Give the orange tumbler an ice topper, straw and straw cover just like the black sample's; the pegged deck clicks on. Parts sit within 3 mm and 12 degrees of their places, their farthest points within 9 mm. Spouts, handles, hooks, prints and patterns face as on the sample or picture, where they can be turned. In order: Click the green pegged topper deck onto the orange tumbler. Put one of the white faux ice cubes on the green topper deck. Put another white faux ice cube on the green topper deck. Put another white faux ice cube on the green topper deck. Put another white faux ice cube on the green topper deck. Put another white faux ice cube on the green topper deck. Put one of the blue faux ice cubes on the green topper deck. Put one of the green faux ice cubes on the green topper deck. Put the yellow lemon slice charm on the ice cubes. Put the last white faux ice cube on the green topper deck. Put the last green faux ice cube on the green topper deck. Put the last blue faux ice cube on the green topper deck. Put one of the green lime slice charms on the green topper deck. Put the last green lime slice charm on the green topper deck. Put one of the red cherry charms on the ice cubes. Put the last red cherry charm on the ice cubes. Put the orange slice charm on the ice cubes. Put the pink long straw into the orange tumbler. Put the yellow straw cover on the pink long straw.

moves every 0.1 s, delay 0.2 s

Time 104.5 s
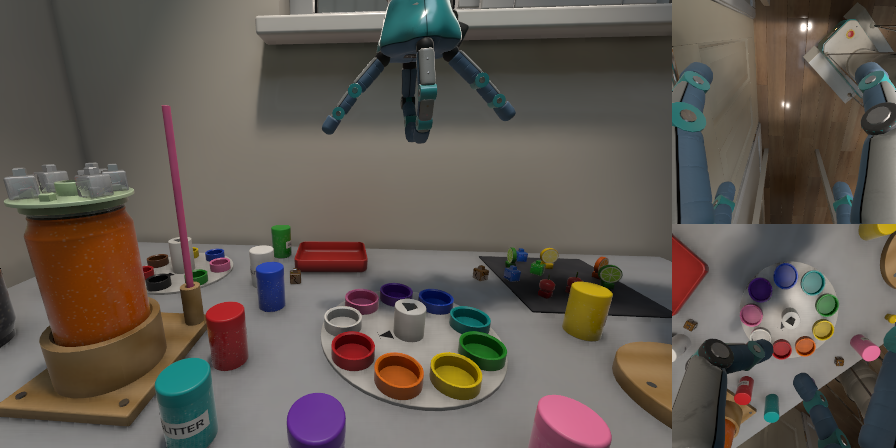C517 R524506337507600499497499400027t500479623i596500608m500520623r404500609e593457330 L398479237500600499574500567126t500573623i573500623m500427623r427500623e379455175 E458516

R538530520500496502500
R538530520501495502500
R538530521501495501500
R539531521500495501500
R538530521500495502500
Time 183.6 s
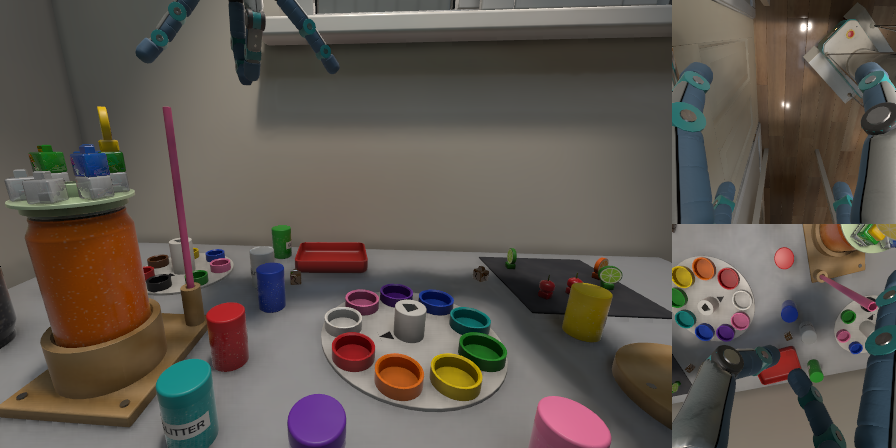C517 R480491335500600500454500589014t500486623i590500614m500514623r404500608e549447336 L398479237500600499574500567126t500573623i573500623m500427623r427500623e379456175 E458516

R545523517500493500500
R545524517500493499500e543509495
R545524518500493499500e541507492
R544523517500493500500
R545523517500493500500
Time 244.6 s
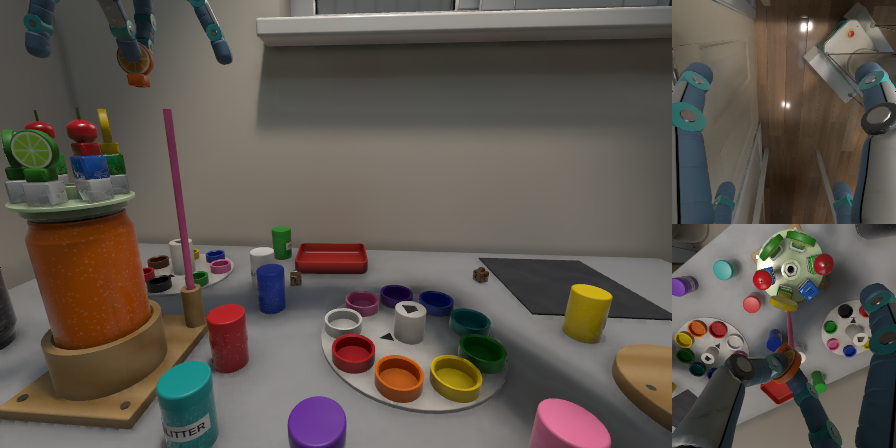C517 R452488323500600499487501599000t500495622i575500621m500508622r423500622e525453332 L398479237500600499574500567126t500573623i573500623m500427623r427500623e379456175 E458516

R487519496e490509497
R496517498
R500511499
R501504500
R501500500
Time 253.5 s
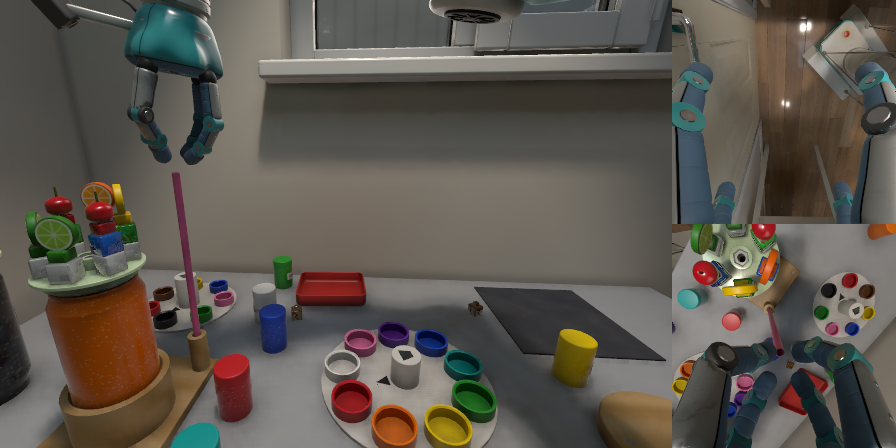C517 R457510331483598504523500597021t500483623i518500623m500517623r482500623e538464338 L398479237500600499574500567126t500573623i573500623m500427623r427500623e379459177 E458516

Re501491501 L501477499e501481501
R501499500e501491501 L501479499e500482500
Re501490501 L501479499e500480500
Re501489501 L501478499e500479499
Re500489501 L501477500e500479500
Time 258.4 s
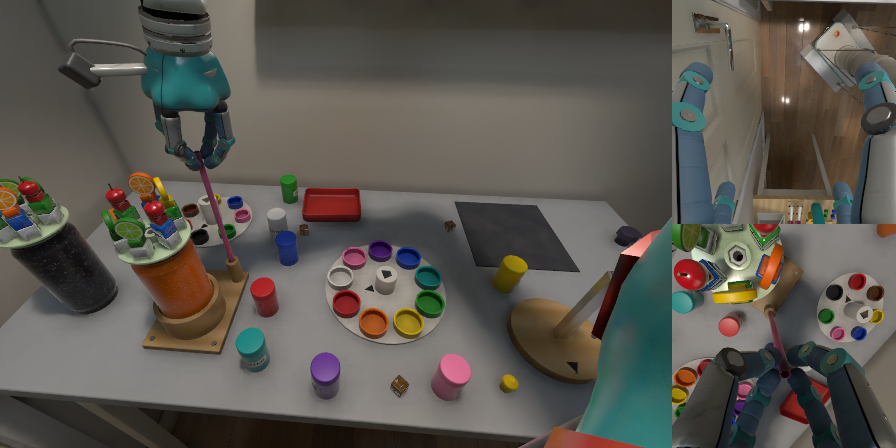C543 R457553331483598504523500597010t500489623i512500624m500512623r488500623e536480338 L398468238500600499574500567126t500573623i573500623m500427623r427500623e380447177 E458542

Rt500509495i487500492m500487493r513500493
Rt500511494i484500490m500485491r515500491
Ri486500491r513500492
R501495500
R501490500r513500492
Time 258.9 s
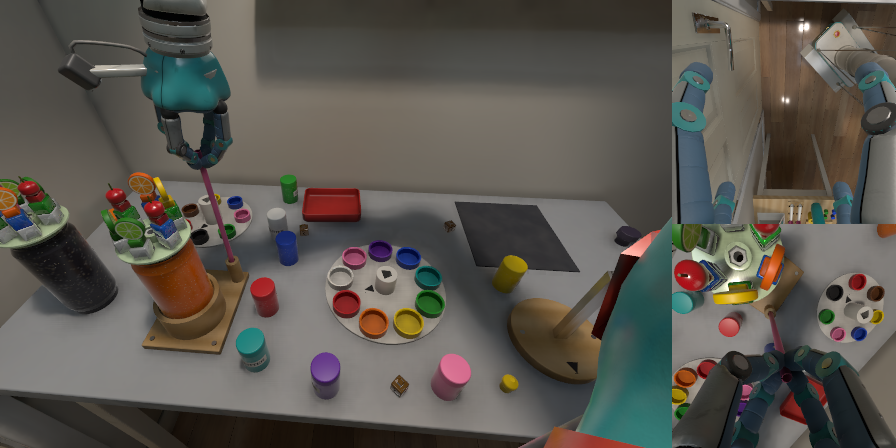C543 R457554331483598504523500597003t500493623i508500622m500509622r492500622e536480338 L398468238500600499574500567126t500573623i573500623m500427623r427500623e380447177 E458542

R501482499t500510494i485500491m500485491r514500492
R501474499
R501466499m500484490r515500491e501479502
R501460499i484500490
R501453499500500499500
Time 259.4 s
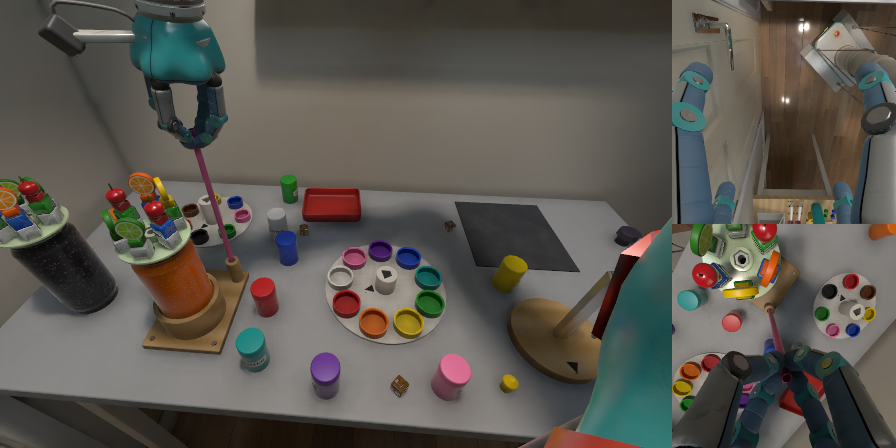C543 R457545331483598504523500597003t500493622i508500622m500509622r492500622e537477339 L398468238500600499574500567126t500573623i573500623m500427623r427500623e380447177 E458542

R501450498
R501448499500500498500
R501447499
R500447499499500498500
R501448499e497473495
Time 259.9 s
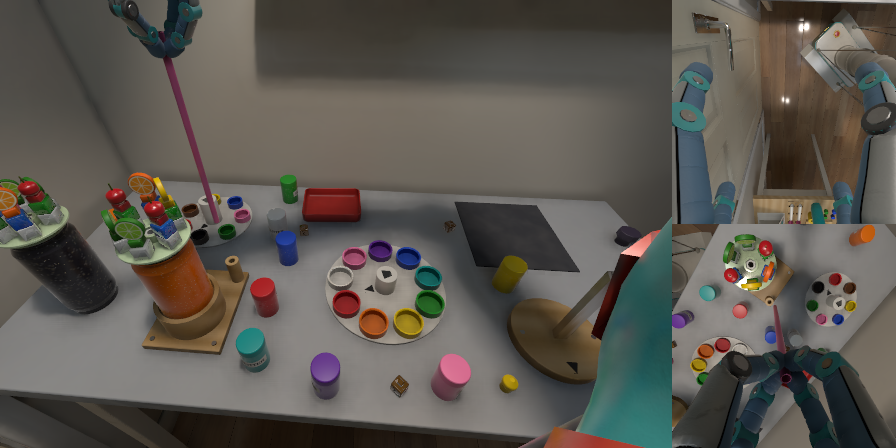C543 R457519331485599504523499597003t500493623i508500622m500509622r492500622e537463339 L398468238500600499574500567126t500573623i573500623m500427623r427500623e380447177 E458542

R500450497500500499500e496473494
R498453495500500499500e493477493
R494463490
R490474484500500499500t500511494i485500491
R484485478
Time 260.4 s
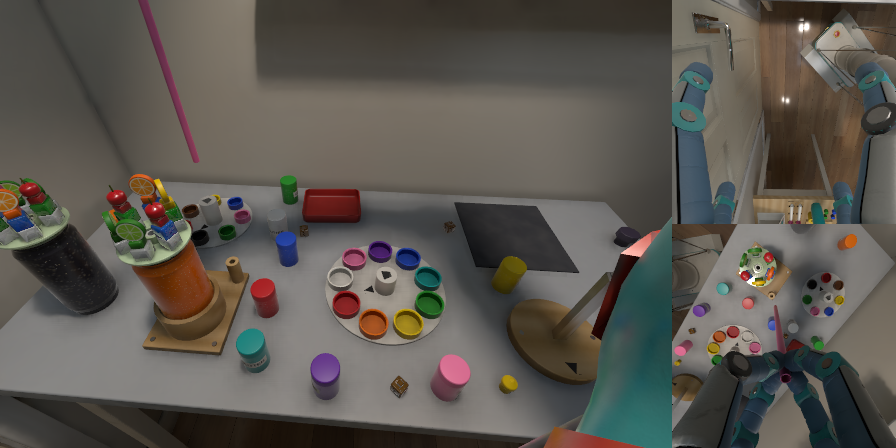C543 R457493329487599503523500597003t500493623i508500622m500509622r492500622e535450337 L398468238500600499574500567126t500573623i573500623m500427623r427500623e379447177 E458542

R481494474
R481498473
R483499476m500485491r514500491
R488499482t500510494i486500492m500486492r514500492
R493499489
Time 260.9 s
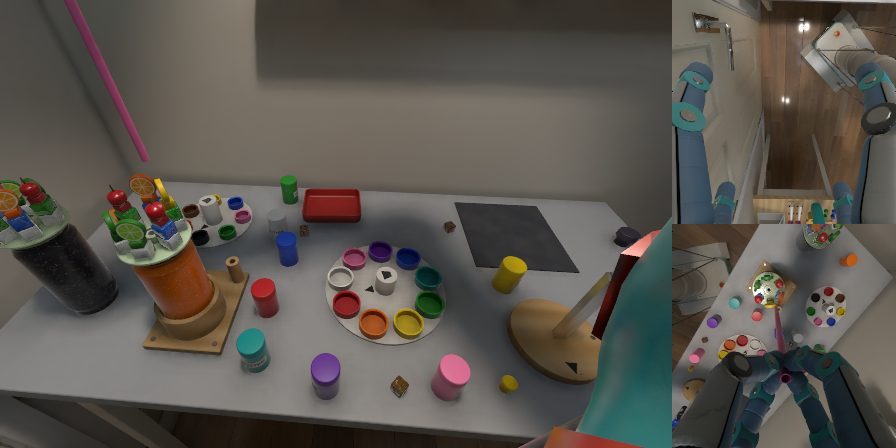C543 R447488317488599503523500597003t500493623i508500622m500509622r492500622e525446331 L398468238500600499574500567126t500573623i573500623m500427623r427500623e380447177 E458542

Ri487500492r513500492
R500498498
Rt500509494i487500493m500487492r513500493
Rr512500493
R501499499
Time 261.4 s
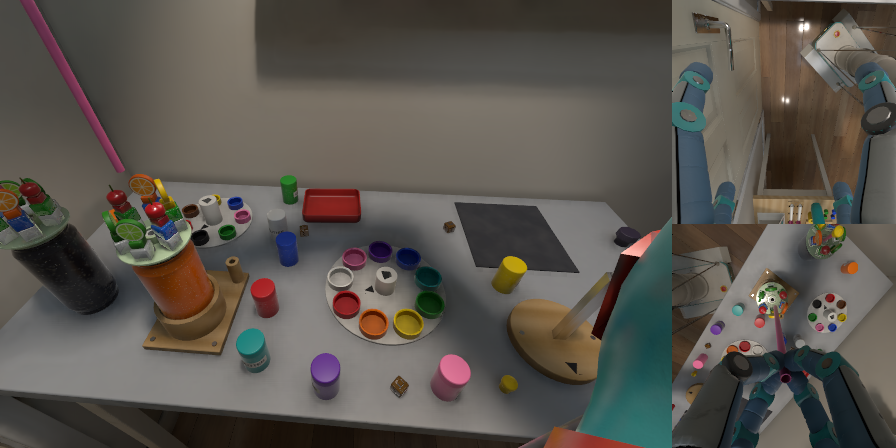C543 R444488313488599503523500597003t500493623i508500622m500509622r492500622e520446329 L398468238500600499574500567126t500573623i573500623m500427623r427500623e380447177 E458542

R501501499t500510493i486500491m500485491r514500491
R500504499499500499500t500512493i484500490m500484490r516500490
R500509498i483500489m500483489
R500514498r517500489
R500519498t500512492
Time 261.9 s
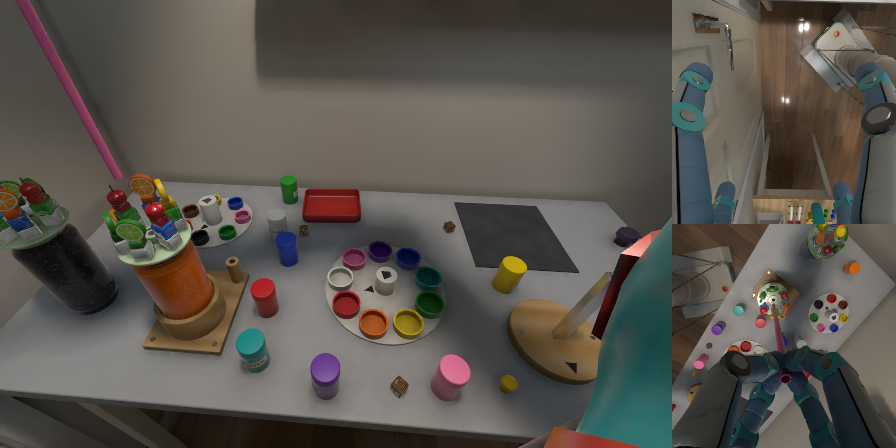C543 R444489313489599502523500597003t500493622i508500622m500509622r492500622e520446329 L398468238500600499574500567126t500573623i573500623m500427623r427500623e380447177 E458542

R500522498500500500500e500508502
R500523499
R501521499
R501517499
R501512500
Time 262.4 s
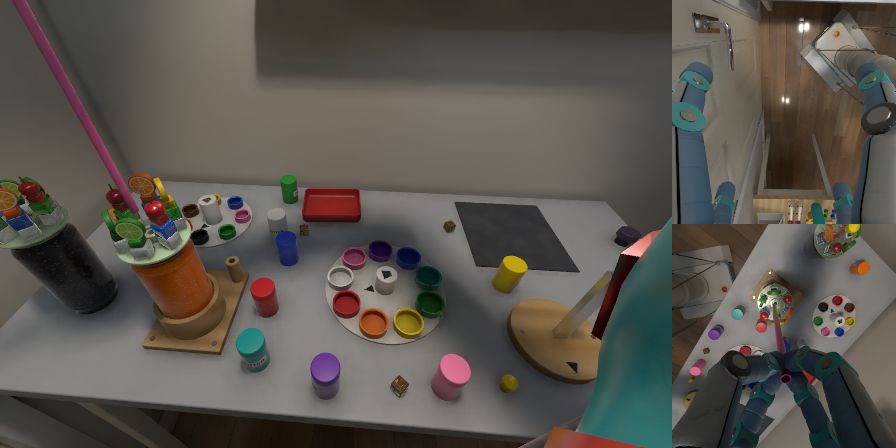C543 R444501312489599502523500597002t500493622i508500622m500509622r492500622e519451330 L398468238500600499574500567126t500573623i573500623m500427623r427500623e380447177 E458542

hold
R501501499
R501499499
hold
hold
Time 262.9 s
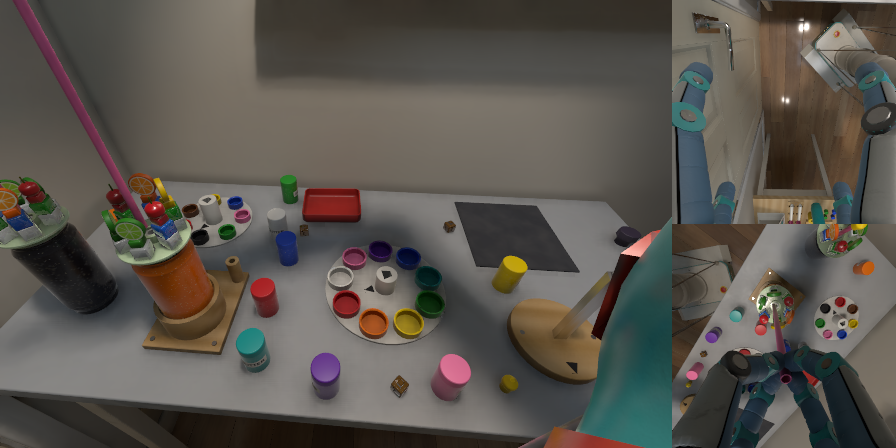C543 R444506312489599502523500597002t500493622i508500622m500509622r492500622e519454331 L398468238500600499574500567126t500573623i573500623m500427623r427500623e380447177 E458542

R501499499
R501502499501500500500
R501504500
R500504500501500500500
R500504500
R501505499
R501505499
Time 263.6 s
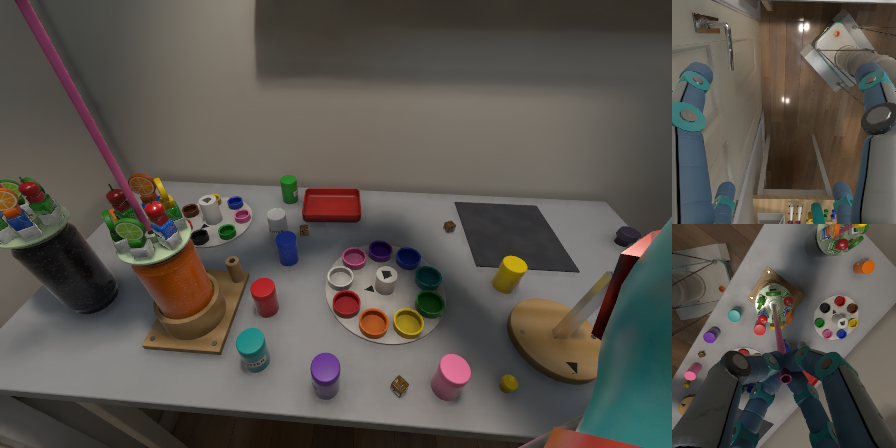C543 R444508313489599503523499597002t500493622i508500622m500509622r492500622e519455331 L398468238500600499574500567126t500573623i573500623m500427623r427500623e380447177 E458542

R501504499
R501503499
R501502499
R500501499
hold
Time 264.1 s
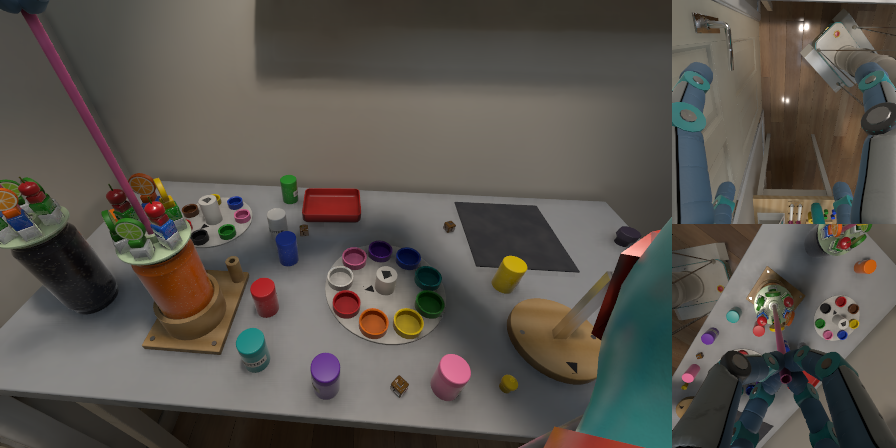C543 R444510313489599503523499597002t500493622i508500622m500509622r492500622e519456331 L398468238500600499574500567126t500573623i573500623m500427623r427500623e380447177 E458542

R501500500
hold
hold
R501503499
R501507499
R501514500
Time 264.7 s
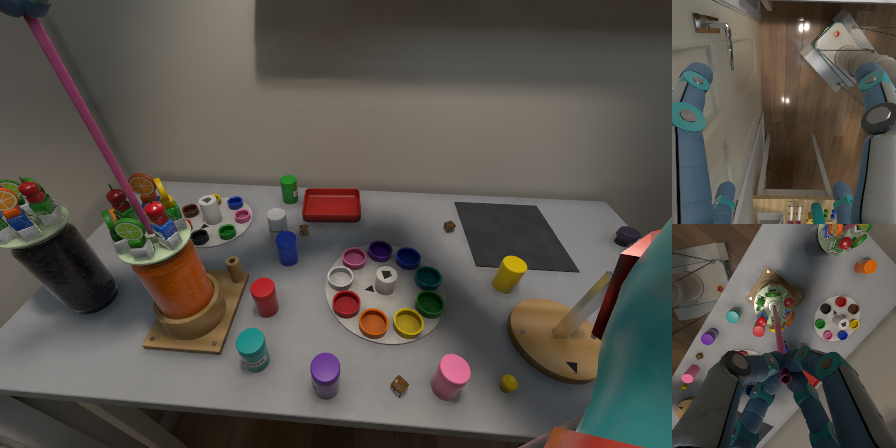C543 R444511313489599503523499597002t500493622i508500622m500509622r492500622e519457331 L398468238500600499574500567126t500573623i573500623m500427623r427500623e380447177 E458542

R500520500
R500526499
R501529499
R501531500501500499500
R501531500e497513499
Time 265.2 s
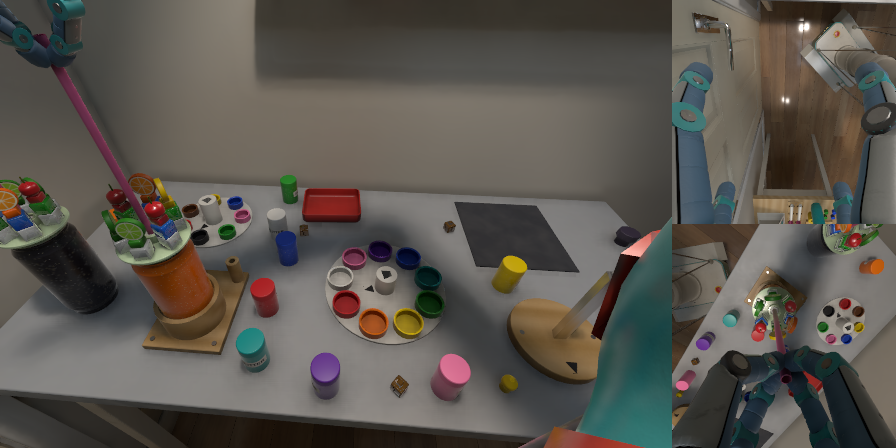C543 R444521313489599503523499597002t500493622i508500622m500508622r492500622e519461332 L398468238500600499574500567126t500573623i573500623m500427623r427500623e380447177 E458542

R501531499
R501531500
R501531500
R501530500
R501527499
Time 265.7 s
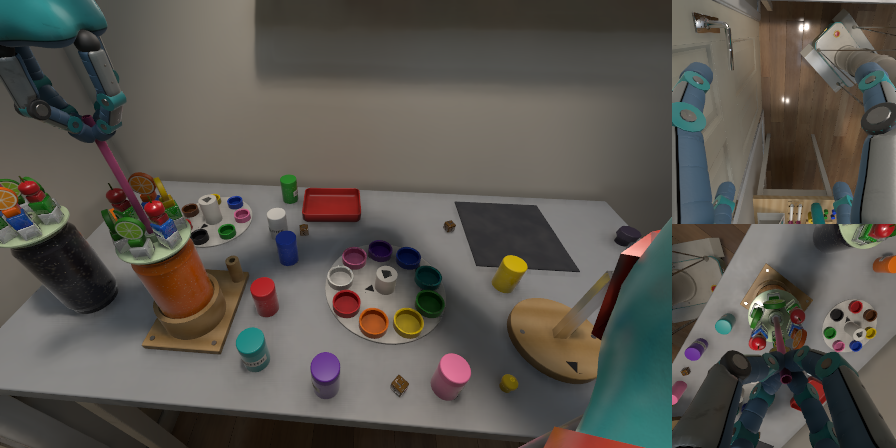C543 R444537313490599504523498597002t500493622i508500622m500509622r492500622e518469331 L398468238500600499574500567126t500573623i573500623m500427623r427500623e380447177 E458542

R501522499
R501514500
R501509500
hold
hold
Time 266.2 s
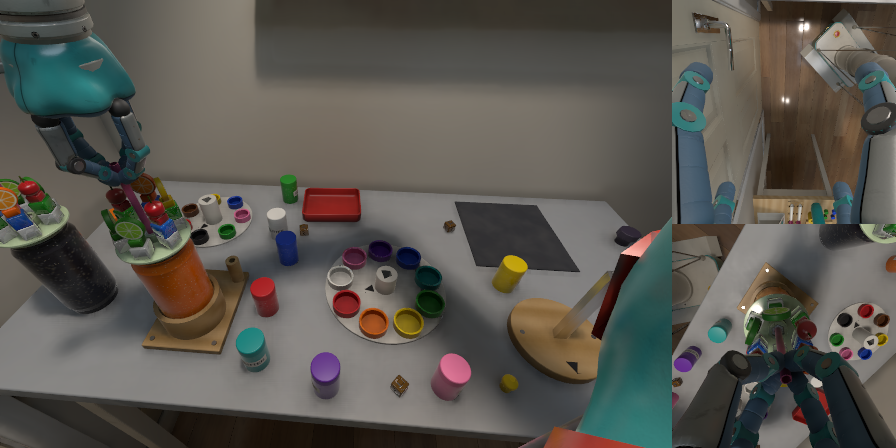C543 R444548313490599504523498597002t500493622i508500622m500509622r492500622e517476330 L398468238500600499574500567126t500573623i573500623m500427623r427500623e380447177 E458542

hold
R501501499
R501504499
R501506499
R501506500
R501506500
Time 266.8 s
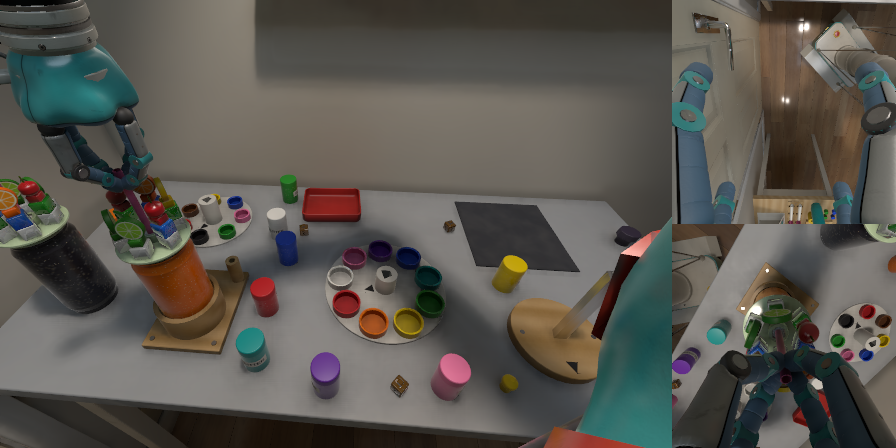C543 R444550313490599504523498597002t500493622i508500622m500509622r492500622e517477330 L398468238500600499574500567126t500573623i573500623m500427623r427500623e380447177 E458542

R501506499
R501505499
R501503500
hold
hold
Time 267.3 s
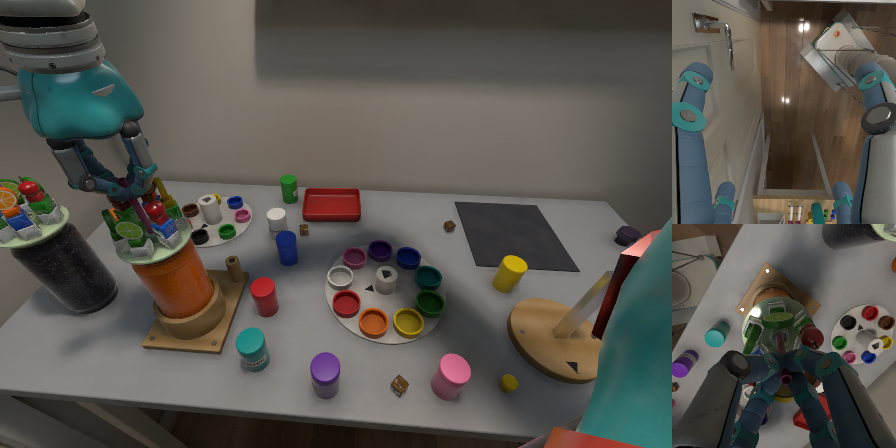C543 R444552313490599504523498597002t500493622i508500622m500509622r492500622e516479330 L398468238500600499574500567126t500573623i573500623m500427623r427500623e380447177 E458542

hold
Rt500508496i489501494m500488494r511501494
R501501500t500502499i497500499m500497499r503500499
Rt500499500i501500500m500501500r499500500
Rt500498500i502500500m500502500r498500500
Rt500497500i503500500m500503500r497500500
R500500500r497500500
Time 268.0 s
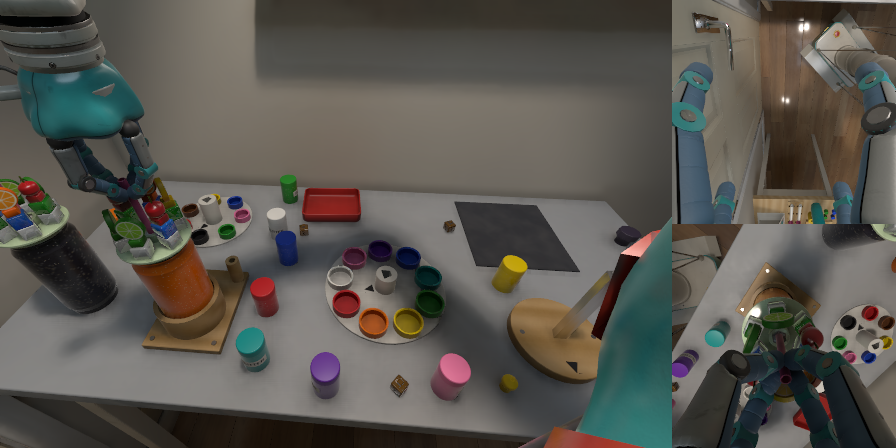C543 R444552312490599504523498597005t500491622i509500623m500510622r491500622e517479330 L398468238500600499574500567126t500573623i573500623m500427623r427500623e380447177 E458542

Ri502500500m500502500
R501496499t500498500i503500500
R501492499t500497500m500502500r498500500
R501485500500499500500r498500501
R501475499500498500500t500498501i502500501m500502501e500483502
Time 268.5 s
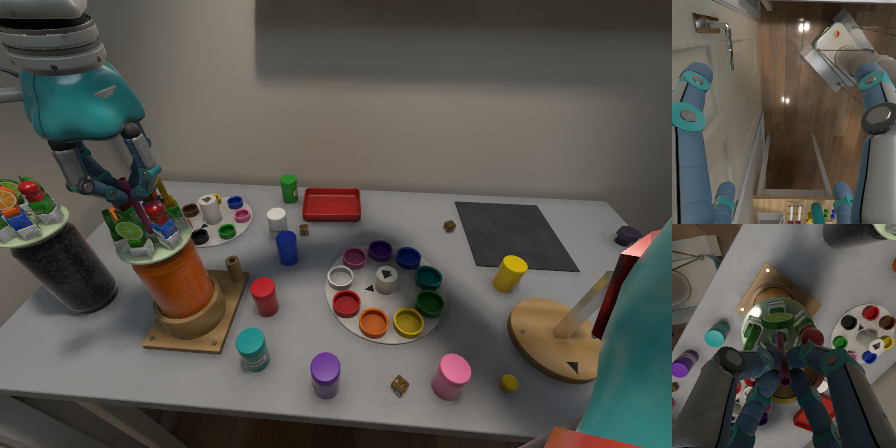C543 R444552312490599504523498597011t500488622i512500623m500513622r488500622e517479330 L398468238500600499574500567126t500573623i573500623m500427623r427500623e380447177 E458542

R504469498500496500500t500492501i508500501m500508501r492500501
R511471496500493499500
R520481495500491499500i506500500
R530497493499490499500
R539512491499490498500
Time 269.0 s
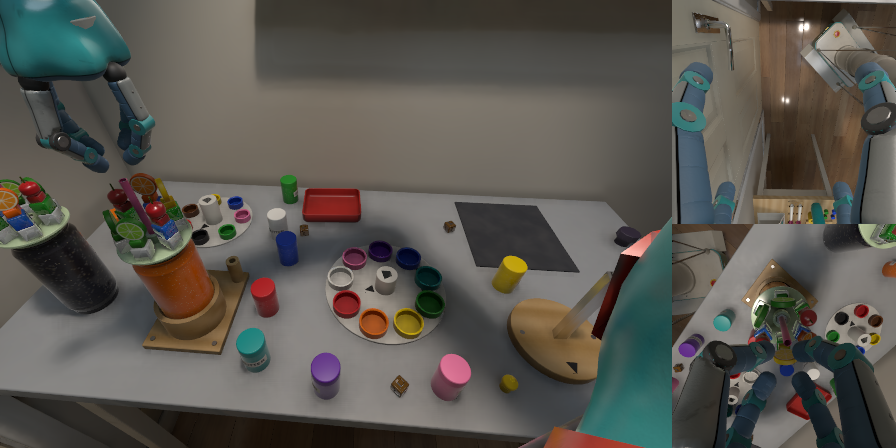C543 R447539312490599503515498599026t500480623i519500623m500519623r481500623e519472332 L398468238500600499574500567126t500573623i573500623m500427623r427500623e380447177 E458542

R544521489500490498500
R546524488500490499500
R547525489500490499500e529509509
R546525489500490499500e529508508
R546525489500491499500e528510506
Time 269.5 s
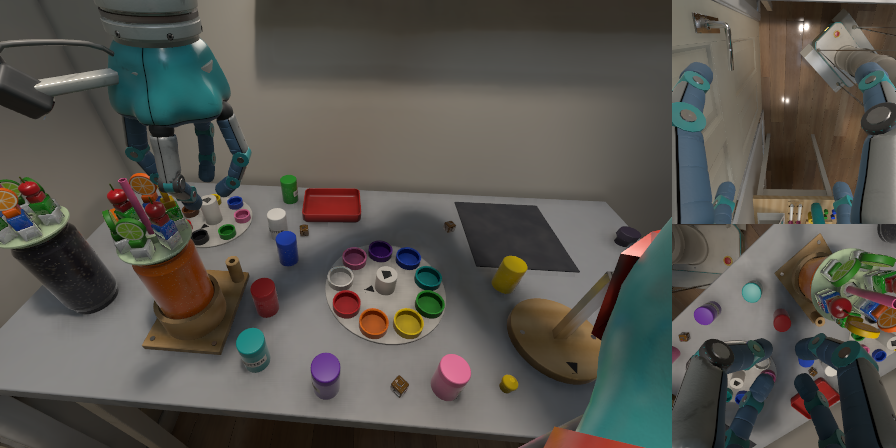C543 R470549306492600501495499600029t500479623i521500623m500521623r479500623e534474338 L398468238500600499574500567126t500573623i573500623m500427623r427500623e380447177 E458542

R546525488500491498500e527511505
R546525488500490498500
R547525489500490498500
R546524489500490499500
R546525489500490499500
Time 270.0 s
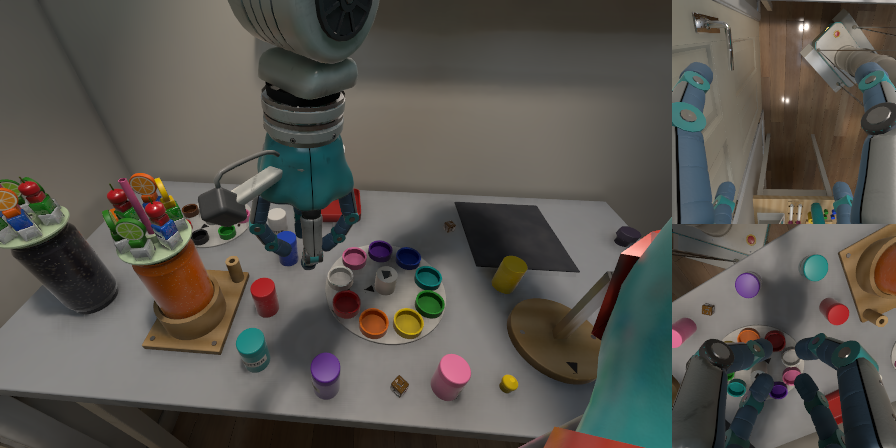C543 R495563300494600500477499597029t500479623i521500623m500521623r479500623e549480341 L398468238500600499574500567126t500573623i573500623m500427623r427500623e380447177 E458542

R547525489500490498500
R546525489501490498500e526513497
R546525489501490499500e525511496
R546525488500490499500
R546525488500490499500
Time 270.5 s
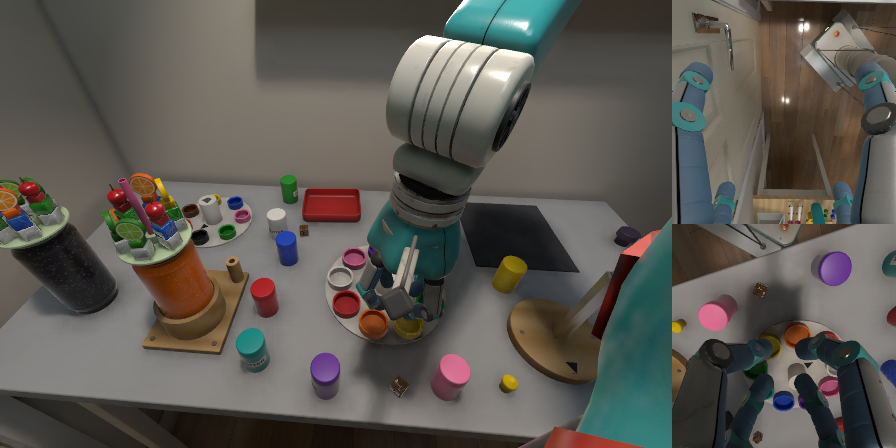C543 R521577294497600500458499591029t500479623i521500623m500521623r479500623e565487340 L398468238500600499574500567126t500573623i573500623m500427623r427500623e380447177 E458542

R546525489501490499500
R547525489501490499500
R544525490501491499500
R540525491501492499500e517511491
R531522492500493499500e511510493
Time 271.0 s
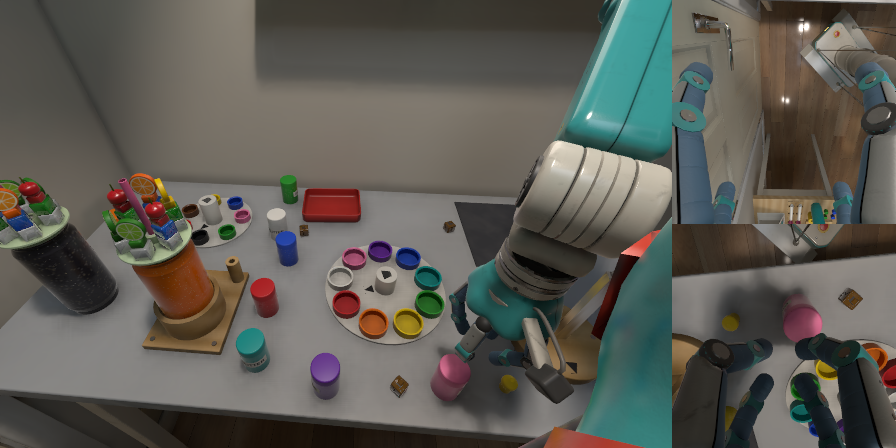C543 R546592288499600500442499581029t500479623i521500623m500521623r479500623e581495336 L398468238500600499574500567126t500573623i573500623m500427623r427500623e380447177 E458542

R520518495500495499500
R512512497
R505506498500499500500
R501502499
hold
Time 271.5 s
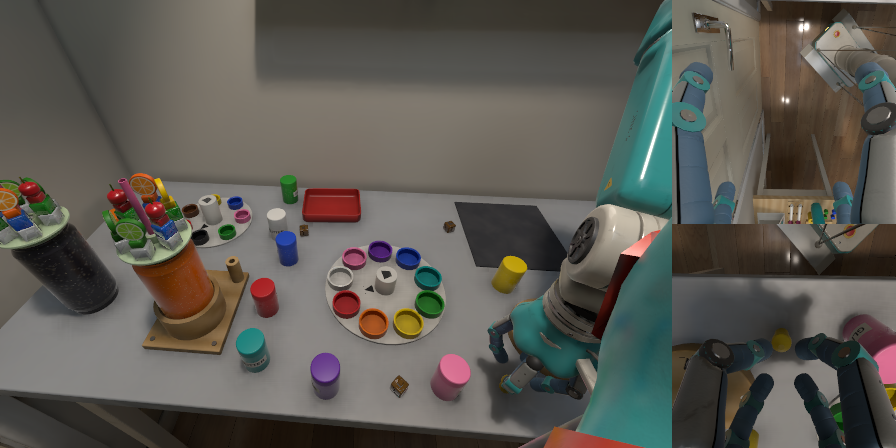C543 R559602285500600500434500576029t500479623i521500623m500521623r479500623e587500332 L398468238500600499574500567126t500573623i573500623m500427623r427500623e380447177 E458542

hold
hold
R500499500
hold
R499500501
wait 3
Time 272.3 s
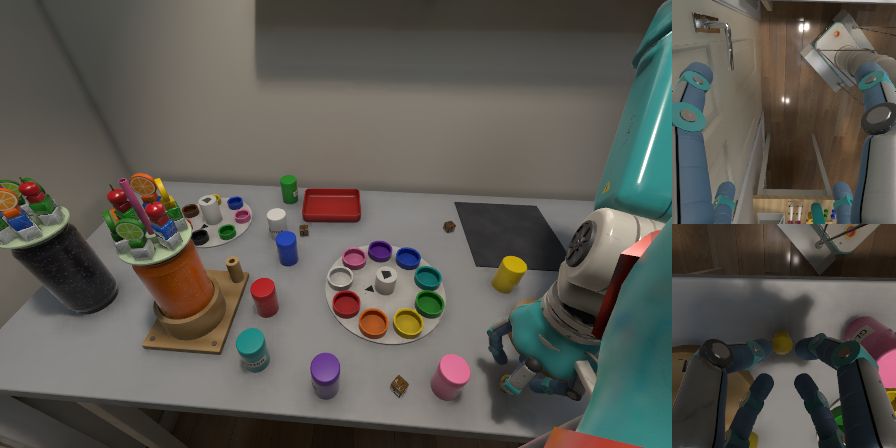C543 R559603285500600500434500575029t500479623i521500623m500521623r479500623e587501331 L398468238500600499574500567126t500573623i573500623m500427623r427500623e380447177 E458542

R501501499
R501505499
R502511499
R502515499
R501514499
R501510499
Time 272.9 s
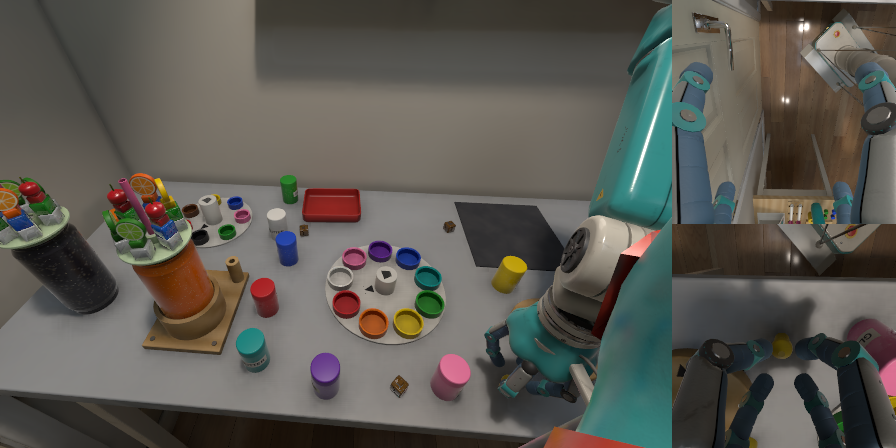C543 R559606285500600500434500575029t500479623i521500623m500521623r479500623e587503331 L398468238500600499574500567126t500573623i573500623m500427623r427500623e380447177 E458542

R501505499
hold
hold
Rt500505500i496500500m500495500r505500500
Rt500506500i495500500m500494500
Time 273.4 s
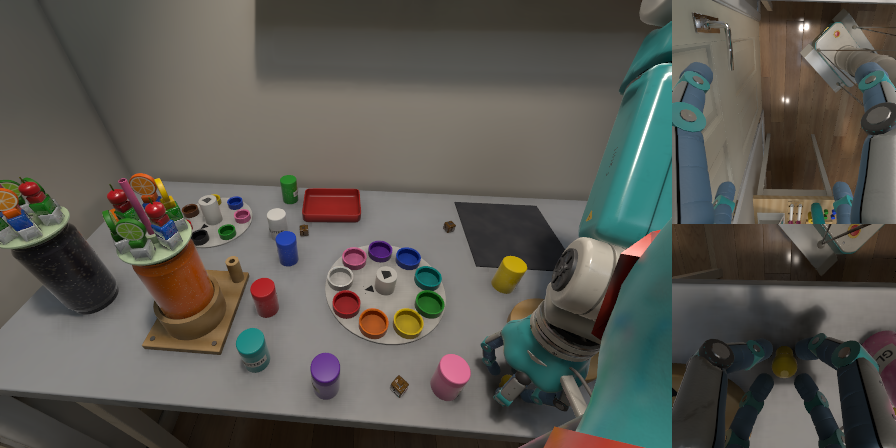C543 R559611285500600500434500575029t500479623i521500623m500521623r479500623e586506329 L398468238500600499574500567126t500573623i573500623m500427623r427500623e380447177 E458542

R500500500i495500500r506500500
Rt500505500i494500500m500495500r506500500
Rt500504498i494500497m500494497r506500497
Rt500511495i485500492m500484492r515500492
Rt500517489i476500484m500475483r524500484
Rt500518489i476500484m500475483r524500484
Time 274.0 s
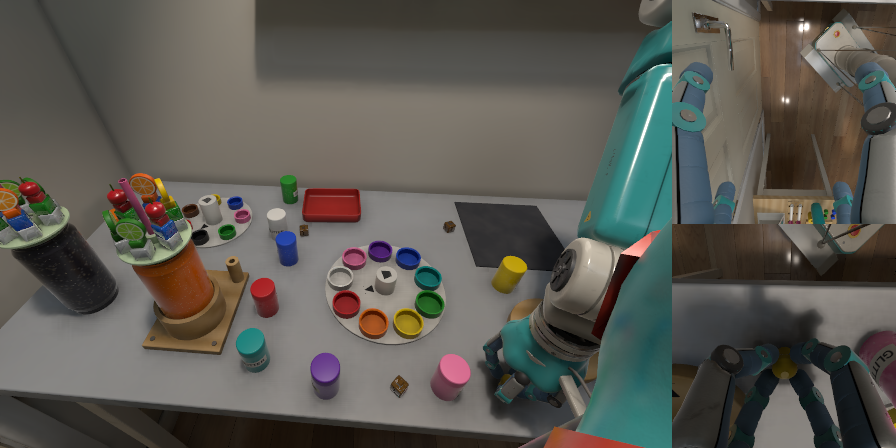C543 R559611285500600500434500575016t500486624i515500623m500515624r485500624e586506329 L398468238500600499574500567126t500573623i573500623m500427623r427500623e380447177 E458542

hold
Rt500518489i475500483m500474482r525500483
Rt500519488i473500482m500472481r526500482
Rt500519487r527500481
hold
Rt500519488i474500482r526500482
R501495499
R500489500t500519487i473500481m500472480r527500481e499494503
